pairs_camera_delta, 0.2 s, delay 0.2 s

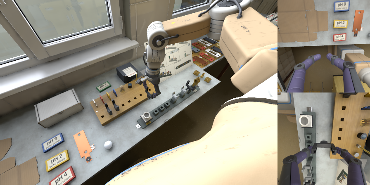R 62 -5 651, 0 62 78, -58 -64 51, 56, tips 0 -36 145, 0 36 146. L -417 295 280, 1 63 77, 82 -45 36, 14, tips 0 16 146, 0 -15 147. Base. Head -35 51. Camera 651, 0 -62 -78

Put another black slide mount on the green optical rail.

R: position x=+97 y=+6 z=-10 rotation rx=-0.3 ry=+0.3 rz=-0.3 grip=-15 thumb thumb_x=+0 thumb_y=+24 thumb_z=-6 index index_x=+0 index_y=-34 index_z=-10 | L: position x=+0 y=+0 z=+0 rotation rx=+0.0 ry=-0.1 rz=+0.1 grip=+1 thumb thumb_x=+0 thumb_y=+0 thumb_z=+0 index index_x=+0 index_y=+0 index_z=+0 | base forward=+0 left=+0 turn_left=+0.0
